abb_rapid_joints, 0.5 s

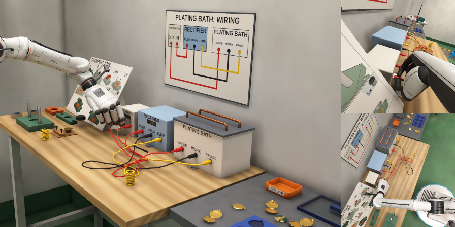R joints -18 34 77 -69 85 110, 765 52 837, 37 -2 -93, -6 -100 0, 0, tips 24 53 154, 26 78 156, 9 64 89, -14 61 79, -31 59 72. Torso joints 318. Base. Camera -62 -1312 1323, 61 75 -26, 78 -62 2
MoveAbsJ [-17.8,33.7,77.1,-69.3,84.5,110.3], vmax, fine, tool0;
g_MoveTo 0.0;
Set_thumb [24.0,52.9,154.3];
Set_index [26.1,78.4,156.4];
Set_middle [9.4,63.5,88.5];
Set_ring [-14.0,60.6,79.5];
Set_little [-31.0,59.3,72.1];
Set_torso [318.3];
Set_base [0.0,0.0,0.0];

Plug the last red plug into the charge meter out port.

MoveAbsJ [-18.1,32.4,79.3,-69.3,83.8,111.4], vmax, fine, tool0;
g_MoveTo 1.0;
Set_thumb [24.3,49.5,154.4];
Set_index [25.9,81.7,156.7];
Set_middle [9.4,63.6,88.5];
Set_ring [-14.3,60.5,79.7];
Set_little [-30.4,59.3,72.0];
Set_base [0.0,0.1,0.0];
